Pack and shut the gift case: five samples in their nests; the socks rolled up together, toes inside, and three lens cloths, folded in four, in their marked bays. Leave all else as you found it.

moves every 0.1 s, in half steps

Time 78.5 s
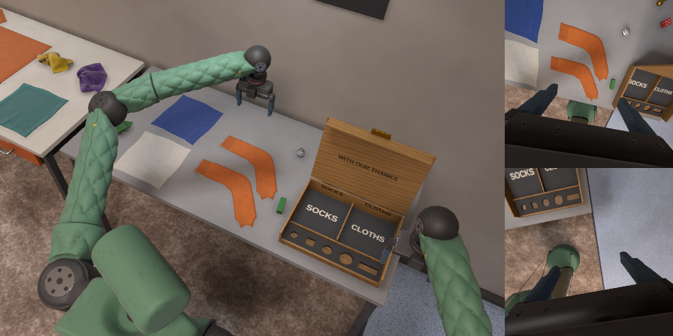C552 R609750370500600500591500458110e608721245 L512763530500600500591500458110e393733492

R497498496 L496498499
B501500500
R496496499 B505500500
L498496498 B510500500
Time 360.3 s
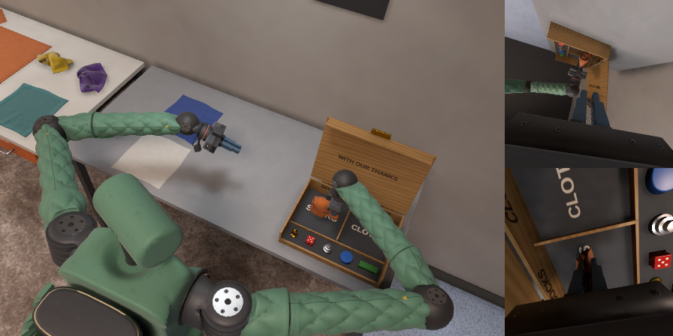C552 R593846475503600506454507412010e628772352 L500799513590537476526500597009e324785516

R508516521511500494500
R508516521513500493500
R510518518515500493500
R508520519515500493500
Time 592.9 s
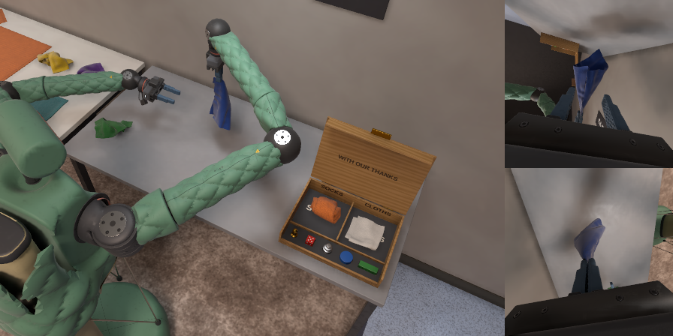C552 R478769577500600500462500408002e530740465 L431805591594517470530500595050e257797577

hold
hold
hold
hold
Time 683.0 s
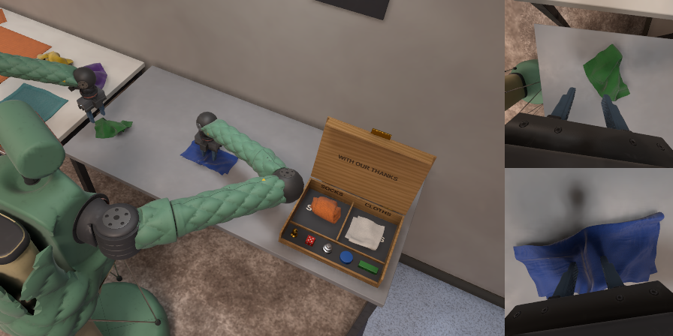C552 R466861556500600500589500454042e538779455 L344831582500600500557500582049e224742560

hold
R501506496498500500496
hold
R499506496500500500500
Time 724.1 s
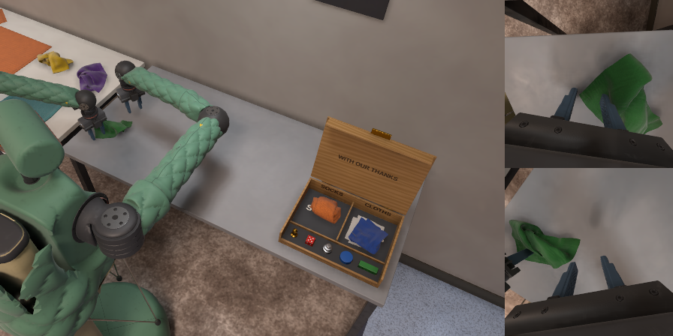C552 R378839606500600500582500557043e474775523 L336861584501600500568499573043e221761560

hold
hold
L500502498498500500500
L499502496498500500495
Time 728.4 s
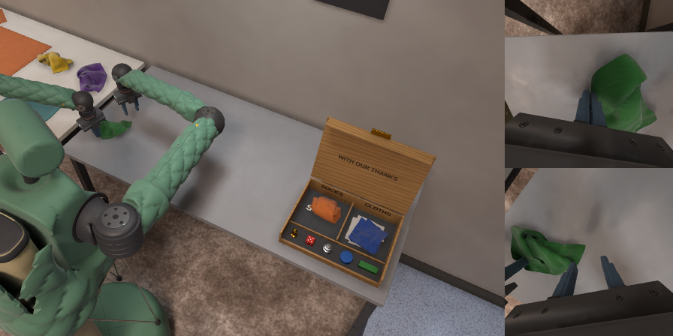C552 R373845607500600500582500557043e469778526 L336860584506600506568492573002e217762557

R476536501 L501488496517500484500
R484532499 L502490498521500481500
R491528498 L502492498521500481500
R493524497 L502494500519500482500
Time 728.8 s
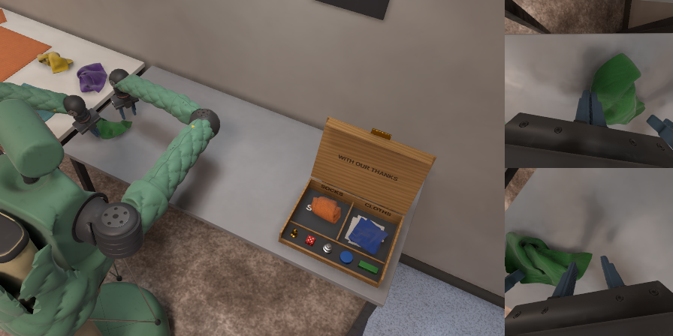C552 R369852608500600500582500557043e466782527 L336859584518596519566474571002e209764551

R495520497 L502494500515500485500
R497516496 L502496498514500489500
R497510496 L502494498511500492500
R500508498 L502496498507500494500
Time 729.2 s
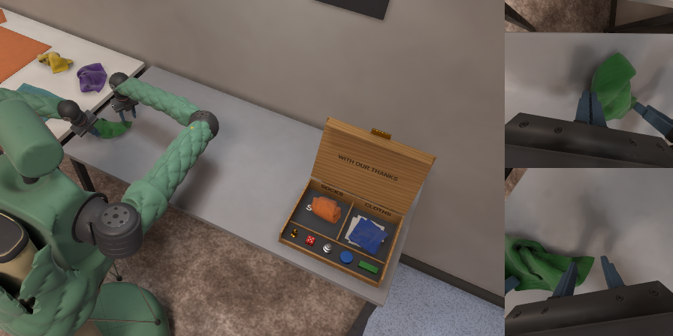C552 R368856608500600500582500557043e465784527 L337858584526592528563461568002e205767546

L499496496503500495500
hold
hold
L502498498
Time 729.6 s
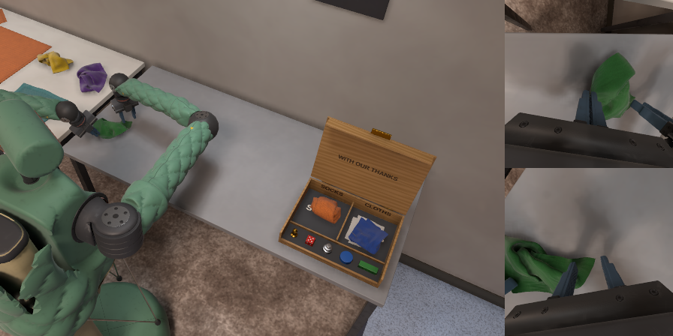C552 R368857608500600500582500557043e464785527 L336858584528591529562459567002e204767545

hold
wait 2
R499500496
R499504496
R501508496 L502496498
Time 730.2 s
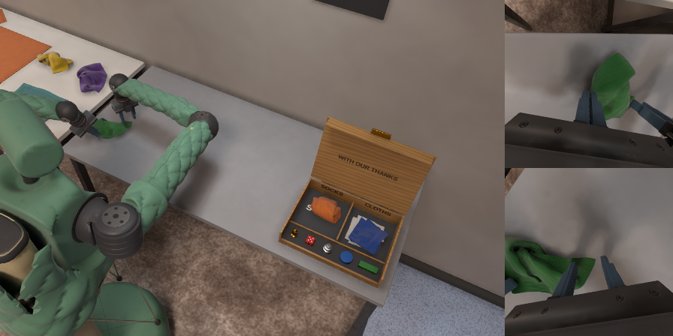C552 R368858608500600500582500557043e464785527 L336858584528591529562459567002e204767545

R501508496
R501508496
R501508496
R501506496
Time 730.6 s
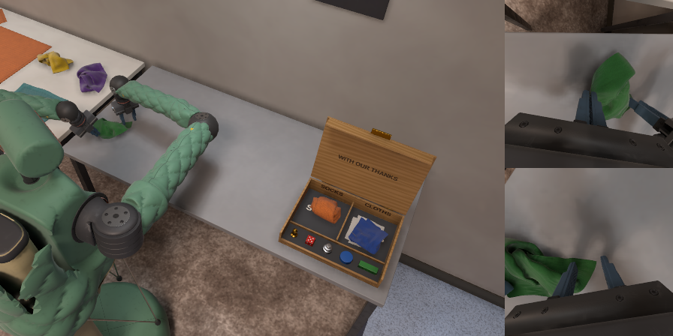C552 R368860607500600500582500557043e464786527 L336858584528591529562459567002e204767545

R501504496
R499502496
R499502496
hold
R502502498
hold
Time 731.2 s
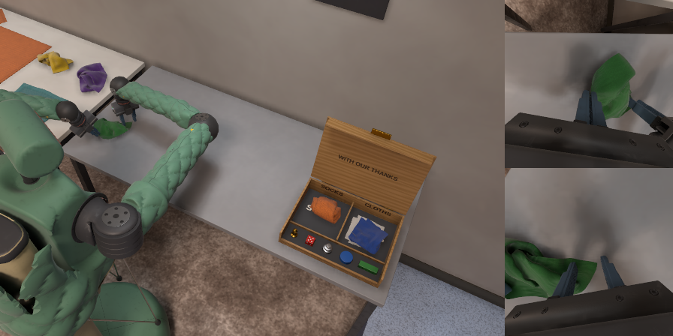C552 R368861607500600500582500557043e464787527 L336858584528591529562459567002e204767545

hold
R502502498500500500495
hold
hold
hold
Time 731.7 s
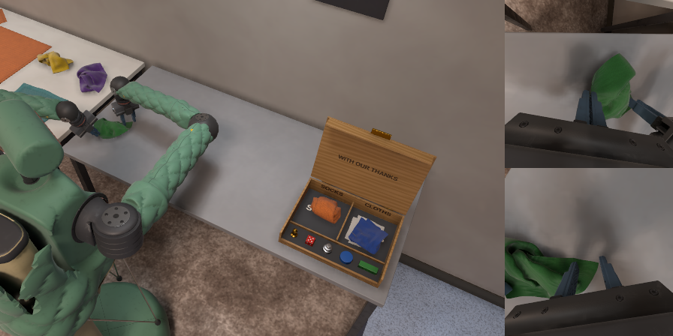C552 R368861607499600499582501557038e464787527 L336858584528591529562459567002e204767545

hold
hold
R502500498502500498495
hold
R502502498502500500496
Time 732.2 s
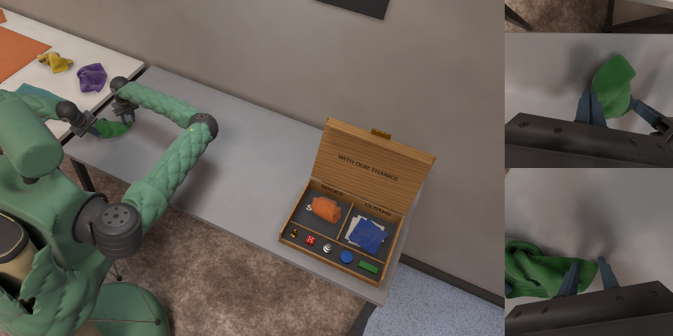C552 R368861607500600499582501557033e464787527 L336858584528591529562459567002e204767545

hold
hold
hold
R502502500502500498496
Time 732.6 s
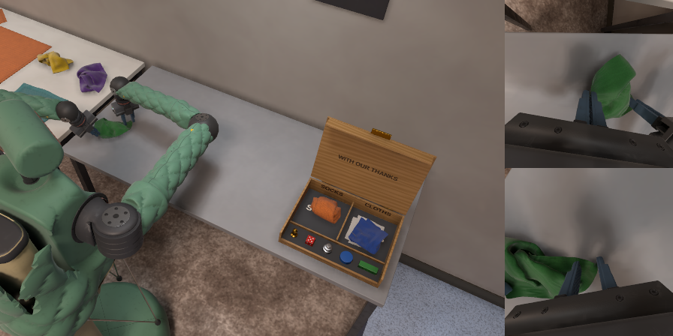C552 R368861607499600500582501557030e464787527 L336858584528591529562459567002e204767545

hold
hold
hold
R502502498500500500496
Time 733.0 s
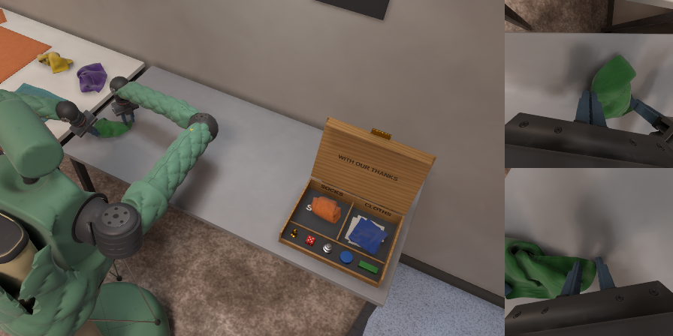C552 R368861607500600500582500557022e464787527 L336858584528591529562459567002e204767545

hold
hold
hold
R504502497502500500496
hold
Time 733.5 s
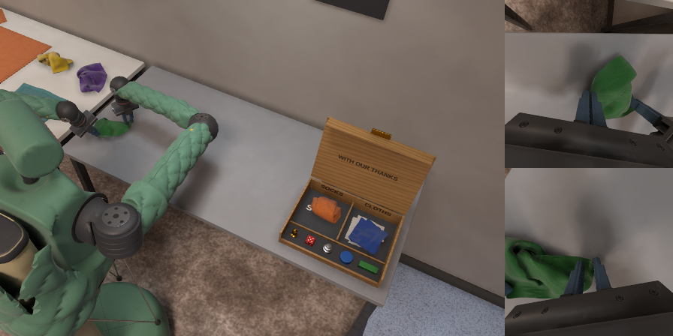C552 R368861607499600499582501557018e464787527 L336858584528591529562459567002e204767545

hold
hold
R502502498502500498495
hold
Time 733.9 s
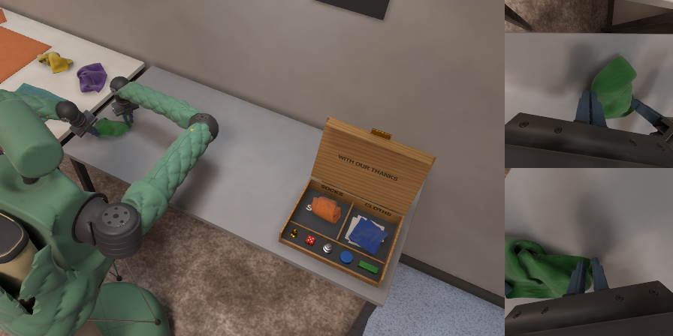C552 R368861607500600500582501557013e464787527 L336858584528591529562459567002e204767545

hold
R502502500500500500500
R502502500500500500493
R502502498500500500493
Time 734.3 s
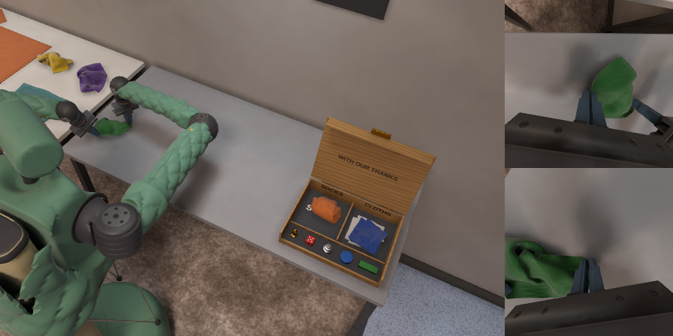C552 R368861607500600499582501557003e464787527 L336858584528591529562459567002e204767545

R502502498502500500495
hold
hold
hold
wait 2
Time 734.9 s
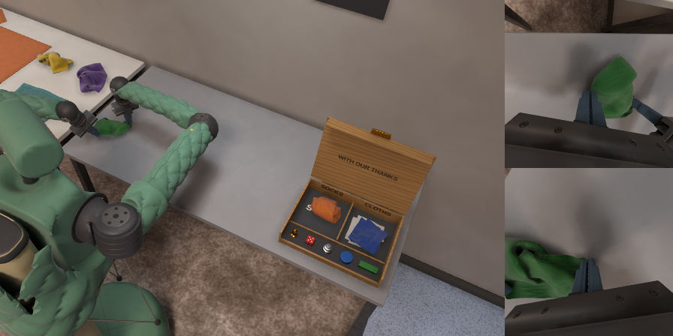C552 R368861607500600500582500557002e464787527 L336858584528591529562459567002e204767545

R505488497498504502500 L501488496500500498500
R507472496497510505500 L501476496497502496500
R511448496494514509500 L501460494493502493500
R513432493490518512500 L500450492490502492500e489486484
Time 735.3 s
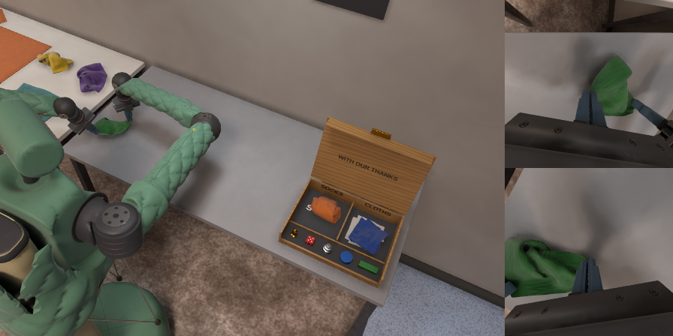C552 R369854607495600497586506551002e467786526 L336853583532591525561460568002e202767543

R516430490490524510500 L502444491493502493500e489484488
R518438486490528510500 L504444491493500493500
R518442486490530510500 L507446493493498495500
R520444486490532510500 L505448495495498495500
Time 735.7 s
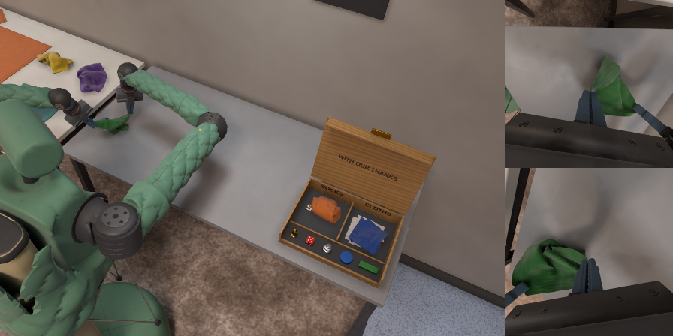C552 R373842605486599491594516531002e473783524 L337842582535591521559461570002e199764540

R521444483489534508500 L507446494495498497500
R523444481489534508500 L509444492495498497500
R524442479489532508500 L512442489497498495500
R525442474489534508500 L514442487497498495500
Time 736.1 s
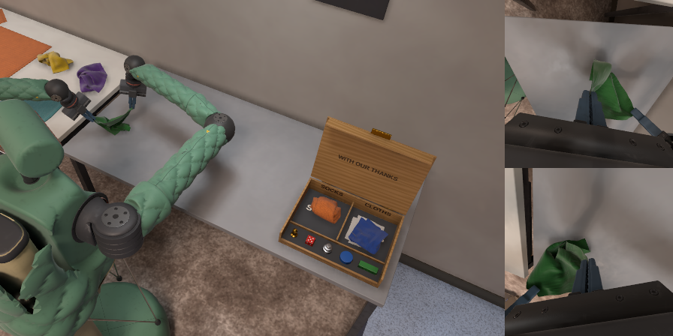C552 R378830601478597489597523507002e480780520 L339831581538591519557461572002e198763538

R527448472491534508500 L514446489495498497500
R527452474491534506500 L516452489493498497500e511480512
R527456472489534506500 L518456488493496497500
R528456470489534504500 L518456488493496495500
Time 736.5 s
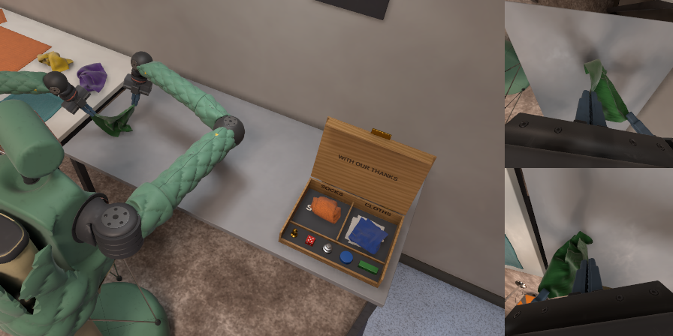C552 R382822596472595488595526484002e489778515 L342822579540590516555463575002e199759539

R528456470491532504500 L520460486493498497500
R530456469491534504500 L520458486493498497500
R532458467491534504500e536488474 L523458483493498497500
R534458464491534506500e537486472 L525460483493498495500
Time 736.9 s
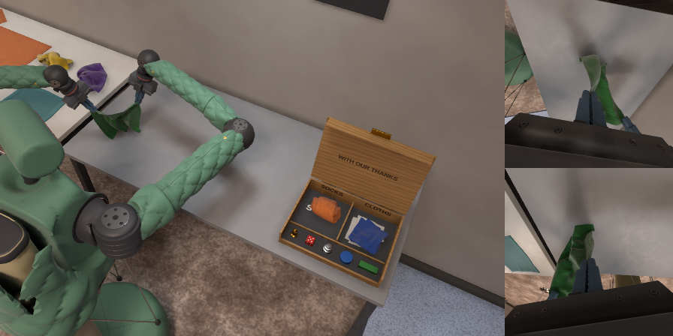C552 R388814590466594490587527460002e498775509 L345814577541590512553466578002e201757541

R533460463491534506500 L529460482493496495500
R533464463489534506500 L529462482493496497500
R537464460491534504500 L532466479491498498500
R542466457491534504500 L536466478491498498500e533472530
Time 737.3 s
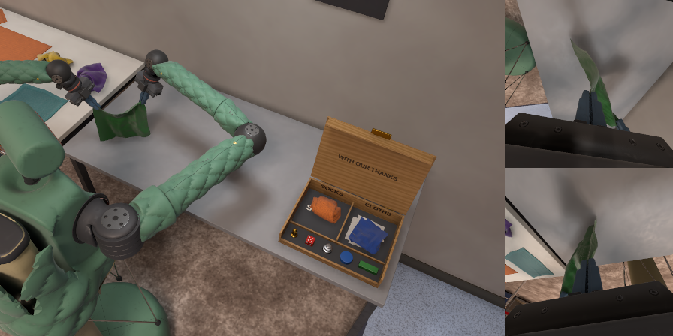C552 R397806582460592493572526435002e507772500 L352806573543590507550470581002e204754545

R547468451491534504500 L542468475491496498500
R550470445491534504500 L545468472492496500500
R553474442490534502500 L549472469490498500500
R555474440490536502500 L551474469489498498500
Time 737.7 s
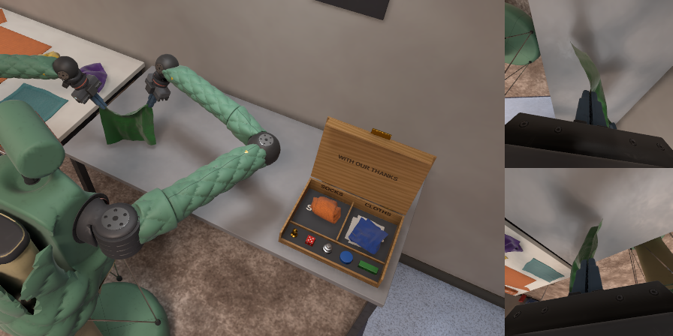C552 R407800571457590498552523418002e519770487 L362800567544590502548475584002e212748551

R555478440490536502500 L553478469491498498500
R555478440492534502500 L552478467491498498500e553476538
R555478440492534502500 L554478466489496498500e557468537
R555478442491534504500 L554480466490496500500e559474539
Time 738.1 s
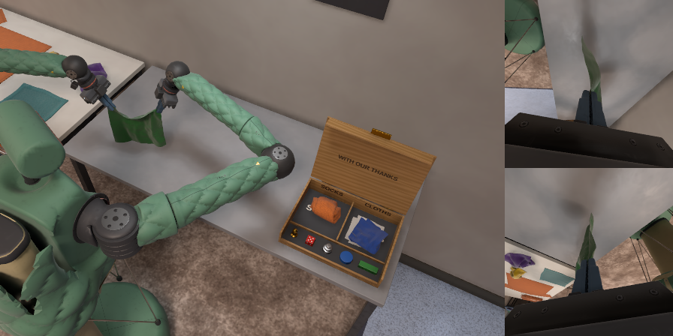C552 R418796559456590503529518406002e530767472 L373796561545589497546480587002e221742558

R557480441491534504500 L556482466490498500500e561482540
R559484441490534502500 L556484466489498498500e561482536
R561486438492532502500 L560484465491498498500
R559488439493528504500e534496415 L562486463492498500500
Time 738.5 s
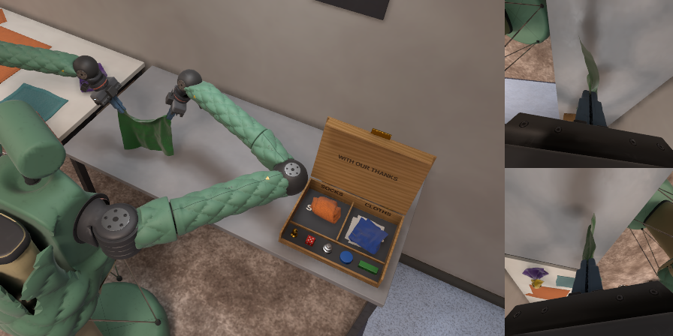C552 R431793547455589509506513401002e539766454 L385794555545589491545486588002e233737565

R561492438493524504500e533500412 L567490460492498502500
R561494440495524503500e527500413 L567494460494498501500
R562496442494524501500e525500411 L567496460494498501500
R563498440494524501500 L567496460494498501500e586484533
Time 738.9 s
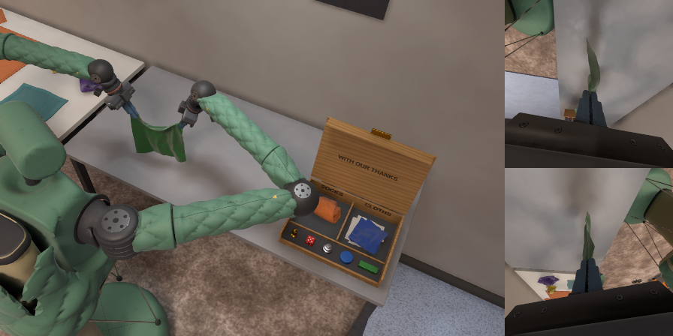C552 R442793536455589512490509401002e545764433 L398793547544589488544490589002e249732572

R561496440495522503500 L565494460494498501500e588480531
R562494442495524503500 L565494460494498499500e587478527
R559500441492524502500 L565502458492498500500
R560498443492524502500 L565498460492498500500
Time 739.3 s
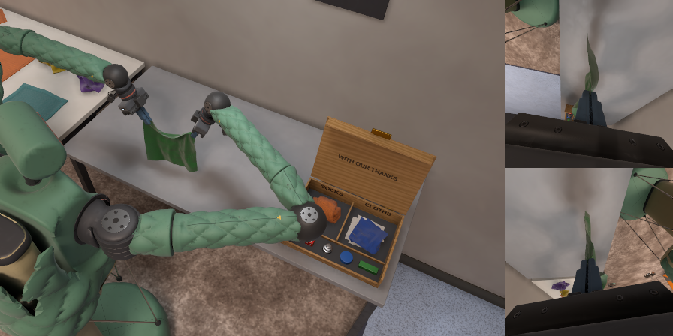C552 R457793523456588516471504404002e549764412 L414793538544588483543496590002e266727577

R556498446494522501500 L562496463492500502500
R549498451495520503500 L553496469494500501500e575494515
R537496462496516501500 L539496473
R525496472498510500500 L527496480498498498500
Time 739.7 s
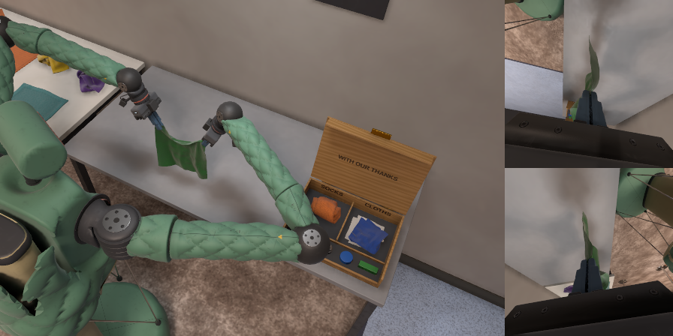C552 R467793514457588519459500409002e549765394 L424793532543588481542499591002e281725580

R509496486 L511498492
R501496496498502500500 L502498498
hold
hold
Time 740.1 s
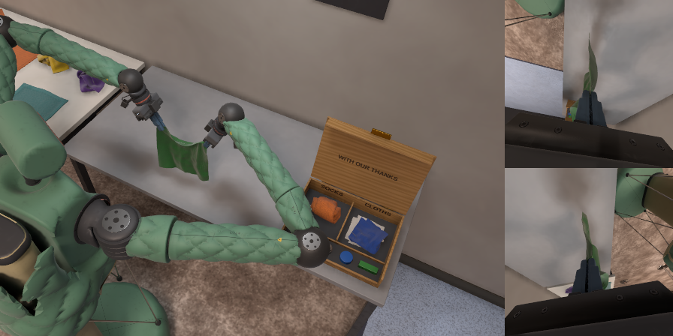C552 R468793513457588519458499409002e548765392 L426793532543588480542500591002e283725580

hold
hold
R496496499 L496496499
R494496501 L494498499
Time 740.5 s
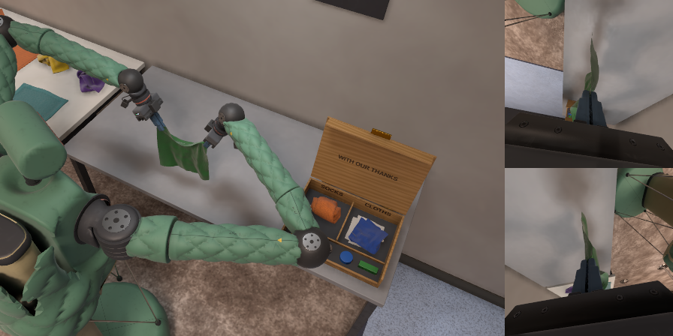C552 R468793512457588519458499409002e548765392 L426793531543588480542500591002e283725580

L494498501
hold
hold
hold
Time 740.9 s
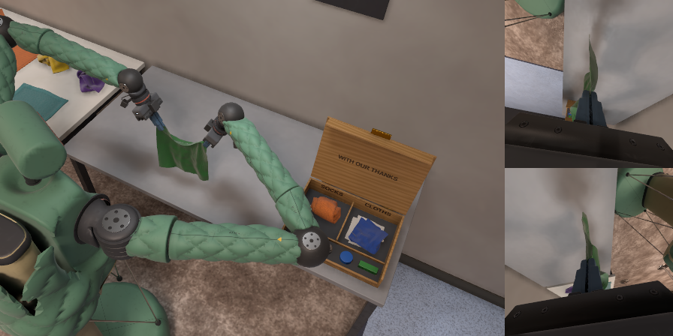C552 R468793513457588519458499409002e549765392 L425793532543588480542500591002e282725580

hold
R496498499
hold
hold
R498496498
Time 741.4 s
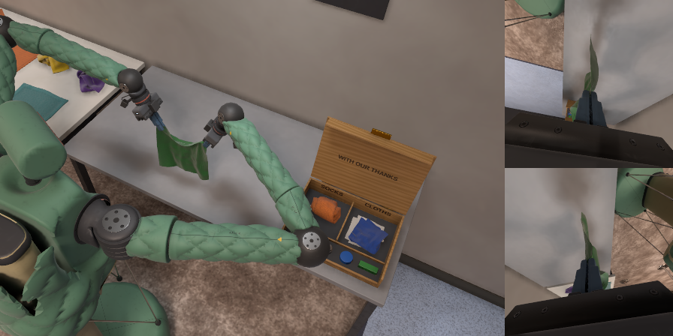C552 R468793513457588519458499409002e549765392 L425793532543588480542500591002e282725580

hold
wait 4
R495502495 L495502495
R494510489 L492510489
R490518484 L488518482
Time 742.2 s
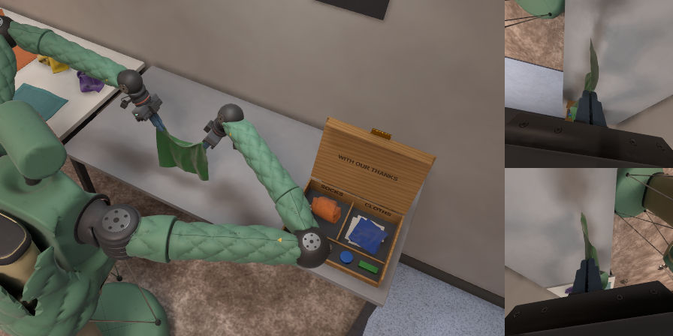C552 R467794512457588519458499409002e548765391 L425794531543588480542500591002e282725580

R490526480 L488526480
R490534482 L490534484498500502500
R494538489498500500500 L494540491496500503500e514522509
R501538504495500503500 L498540502495500503500e513530512
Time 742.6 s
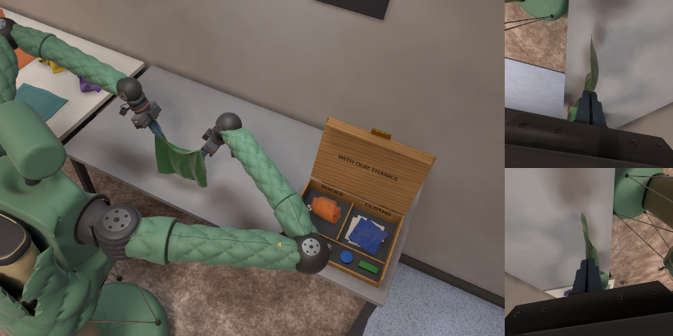C552 R466801509457588519458499409002e548767388 L423801528542588479542501591002e284728581

R505538515491500504500 L503538516493500504500e515534511
R509534525491500504500 L507534525491500504500
R510530527492500502500 L510530527491500504500
R510528527492502502500 L510528527493500504500
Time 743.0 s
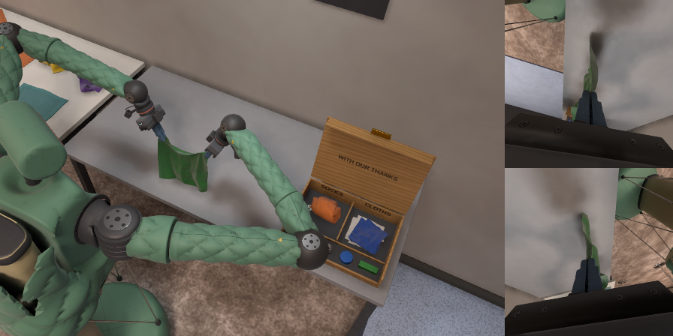C552 R468809513454588513458492409002e549770393 L425809532540588474542508590002e285734583

R510526527492502502500 L512526526493500506500
R512526526492500502500 L512526526493500506500
R512526528492500500500 L512526528493500506500
R512526530490500500500 L510526529495500505500
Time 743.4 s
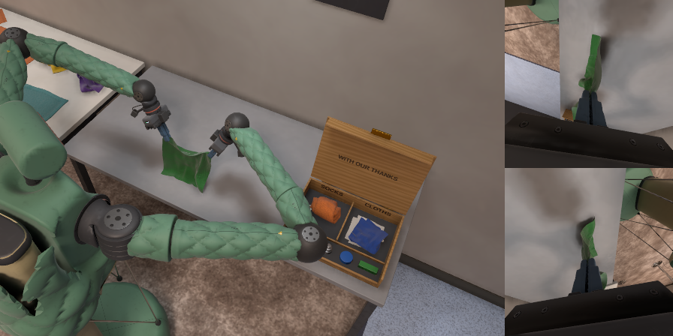C552 R471815519453588508458486410002e549772400 L428815538536588469542515590002e288740585

R510526531490500502500e498508551 L510526531495500505500
R510526529492500502500e498508547 L512528530493500506500
R512526528492500500500e498512547 L512526528493500506500
R512526528492500500500e498512547 L512528526493500506500
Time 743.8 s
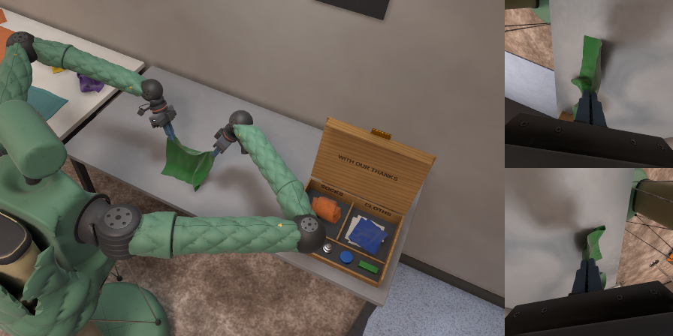C552 R474822526452588502458479411002e549774408 L431822545532588465541521589002e292746586

R512526528490500502500 L512526528493500506500
R510526527490498502500 L510528527491502506500e528530506
R510528527490498502500 L510528527491502508500e530528506
R510528529490500500500 L512528528491500508500
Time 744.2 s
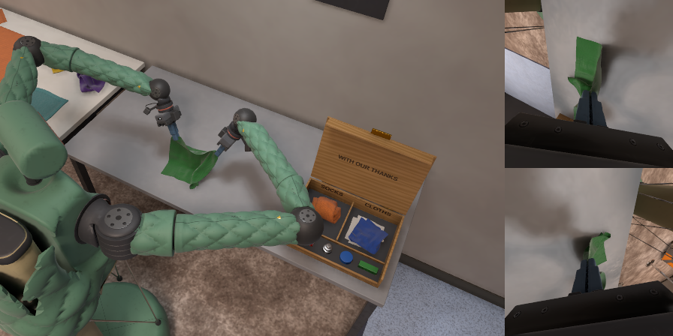C552 R476827531451587496460473413002e548775416 L433827550528587460541527587002e296751587

R512530526488500500500 L512530526493500507500
R510528527488498500500 L510528527493500506500
R510528527490498500500 L510528527493502506500
R510528527490500502500 L510528529491502508500
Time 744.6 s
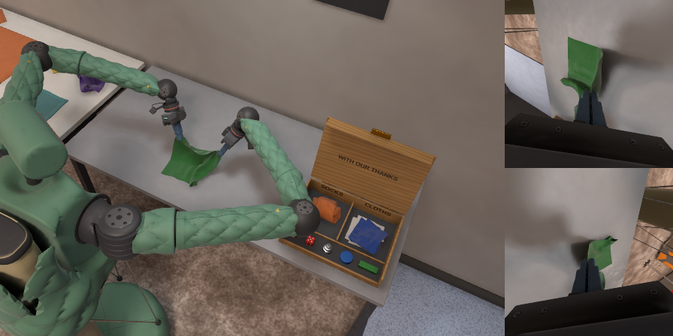C552 R480834538450586487461465415002e547778425 L437834557523586454540535585002e301757588

R512528526488500502500 L512528526491502508500
R512528526488498502500 L512528526491500508500
R510528529488498500500 L510528527491500508500
R510528527488498500500 L510528527489502508500
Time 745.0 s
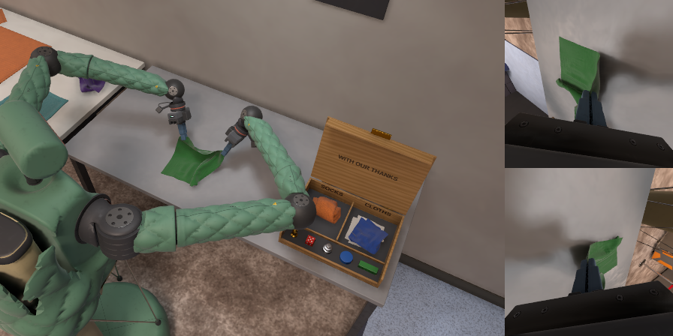C552 R482841544449584480462457418002e545781433 L439841563517584448538543582002e306763588

R510528527488498500500 L512530526489502508500
R512526526488500500500 L512528526491502508500
R512526528488498500500 L512526526491502508500
R512524528488498500500 L510524529491502508500e552528495
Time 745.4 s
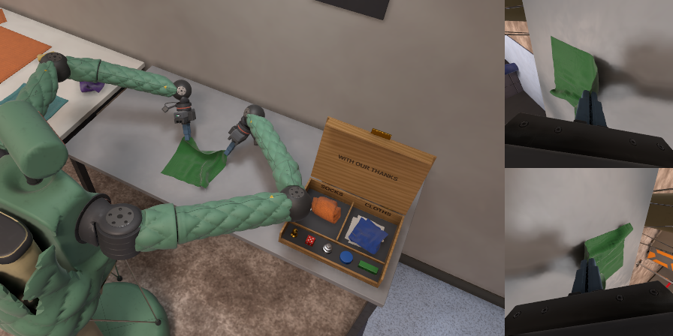C552 R485847549448581473463450422002e542784442 L442847568512581443537550578002e313769588

R510526531488496500500 L510526531491502508500e556530495
R512524530488498500500e475512564 L512526530493504507500
R512526528489496498500e473514565 L512524528494504509500
R512516528491496498500 L512516528494504509500
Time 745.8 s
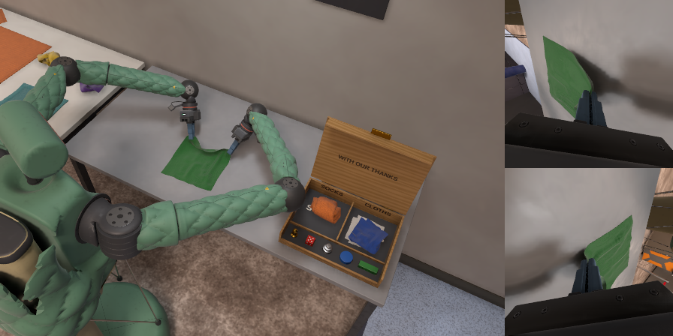C552 R488853556449578463466442426002e538786453 L445853575505578437535558574002e322773587

R509520525491496498500 L509520525495502507500
R506512519492498500500 L508516519497502505500
R503508514 L503508514499502504500
R501502504498500498500
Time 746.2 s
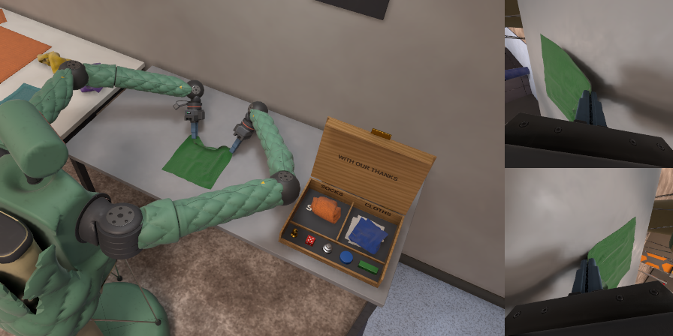C552 R490857560450576458467438429002e535788460 L447857580500576435533561572002e329776586

L498498500500500500500
hold
hold
hold
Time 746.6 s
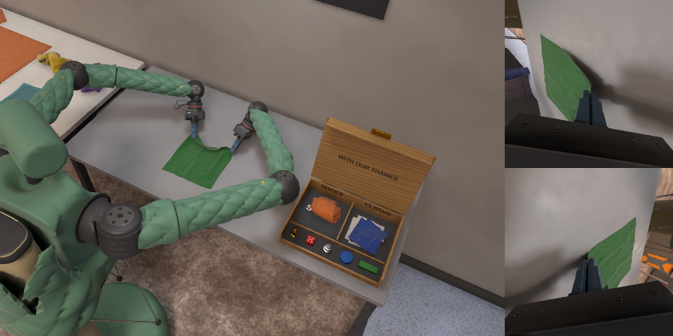C552 R490857561450576458466438429002e535788460 L447857580500576435533561572002e329776586

hold
R498498500
L498498500
R498496500
hold
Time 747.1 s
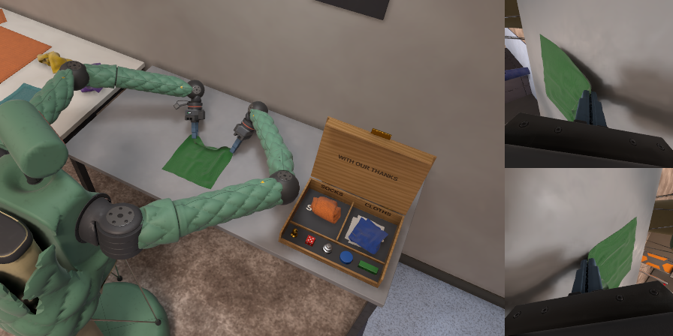C552 R490857561450576458466438429002e534788460 L447857580500576435533561571002e329776586

L498496498
hold
L496496499498500500500
R498496500498500502500 L494496501496500503500
R500498500497500505500 L493498506495500505500
R500498500493500506500 L489498508493502506500
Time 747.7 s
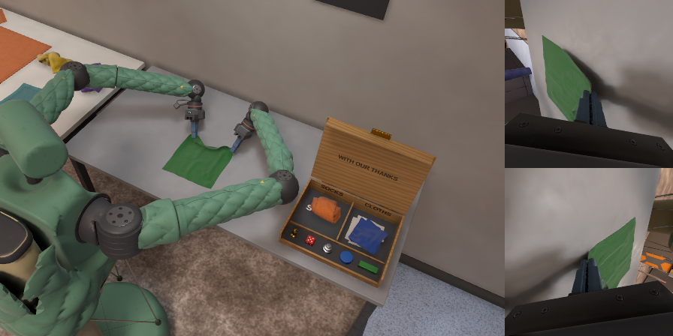C552 R491857561449575457467437429002e534788461 L447857581499574433532563570002e330777586

R500496500493502506500 L488498509491502506500
R500496502493502506500 L486496509491502508500
R500496500495500505500 L487496507493500507500
R500496500495500505500 L491496504495500505500
